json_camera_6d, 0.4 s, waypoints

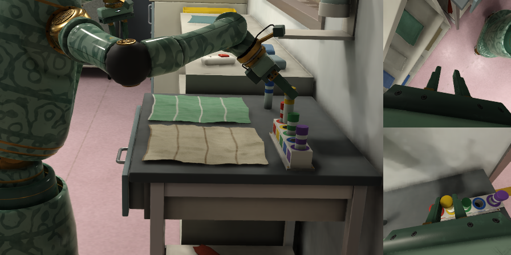R 239 -86 1357, 72 65 24, 3 32 -95, 26. L -242 -295 1920, 12 91 39, -87 29 -40, 30. Base. Camera 1258, 3 -95 -32
{"right": {"position": [0.239, -0.086, 1.357], "rotation": [0.692, -0.689, -0.215, 0.027, 0.322, -0.946], "gripper": 0.026}, "left": {"position": [-0.242, -0.295, 1.920], "rotation": [0.475, 0.296, -0.828, -0.872, 0.285, -0.398], "gripper": 0.030}, "base": [0.000, 0.000, 0.000]}

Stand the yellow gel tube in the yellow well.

{"right": {"position": [0.240, -0.082, 1.359], "rotation": [0.703, -0.680, -0.210, 0.030, 0.323, -0.946], "gripper": 0.024}, "left": {"position": [-0.242, -0.294, 1.920], "rotation": [0.475, 0.296, -0.828, -0.872, 0.285, -0.398], "gripper": 0.030}, "base": [0.000, 0.000, 0.000]}
